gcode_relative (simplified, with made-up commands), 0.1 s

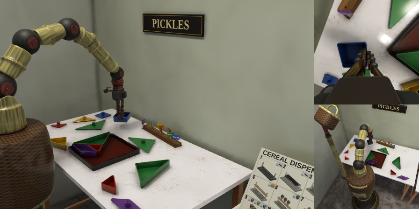R 720 -53 100, 2 0 -100, -93 -38 -2, 3. Base. Camera -626 -1242 757, 79 53 -31, 56 -83 -1

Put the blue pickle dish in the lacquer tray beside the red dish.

G91 G1 X-20.1 Y-13.1 Z2.1 A-0.1 B-0.1 C0.8 S0.0
